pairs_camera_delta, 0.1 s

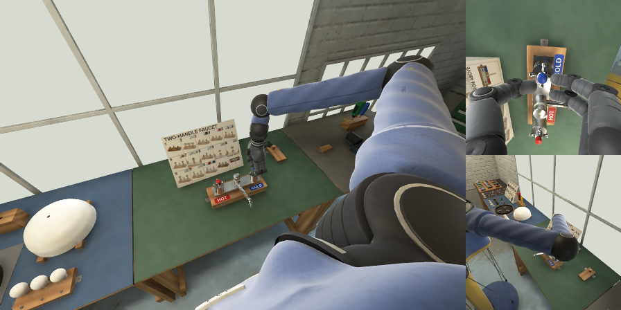R 109 71 930, 0 70 72, 38 66 -65, 21, tips 0 -22 158, 15 21 160, -15 21 160. Base. Camera 863, 0 -70 -71

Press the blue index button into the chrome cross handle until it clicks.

position x=-2 y=+2 z=+1 rotation rx=-0.1 ry=+0.1 rz=+0.0 grip=+1 thumb thumb_x=+0 thumb_y=+0 thumb_z=+0 index index_x=+0 index_y=+0 index_z=+0 middle middle_x=+0 middle_y=+0 middle_z=+0 | base forward=+0 left=+0 turn_left=+0.0
